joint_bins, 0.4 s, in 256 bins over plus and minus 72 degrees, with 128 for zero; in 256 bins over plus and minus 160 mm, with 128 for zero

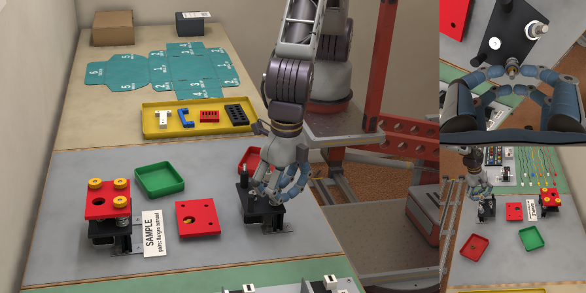R joints -63 37 91 0 53 -148, 578 542 885, 0 -1 -100, -85 -52 1, 23, tips 19 -19 131, 18 19 131, -18 8 130, -18 -9 130. Torso joints 342. Camera 839 1392 1502, -14 -86 -50, -99 16 0

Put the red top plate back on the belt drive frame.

128 128 128 128 128 128 59 128 127 128 128 128 128 128 135 129 128 122 129 128
